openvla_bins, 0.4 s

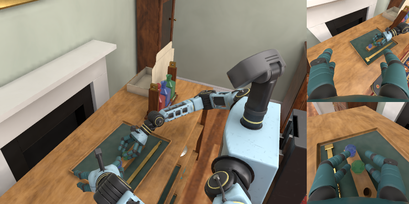R -137 243 1132, -68 73 -10, -61 -47 64, 32, tips 19 -24 131, 19 24 131, -19 26 131, -19 -26 131. L -165 217 730, -35 5 94, 90 -24 35, 112, tips 19 66 131, 19 -66 131, -19 -66 131, -19 66 131. Base. Camera 937, 2 -82 -58

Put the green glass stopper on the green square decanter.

128 128 128 128 128 127 55 128 129 128 128 127 128 128 124 127 128 132 127 128 128 128 128 128 128 255 128 128 128 128 128 128 128 128 128 128 128 128 128 128 128
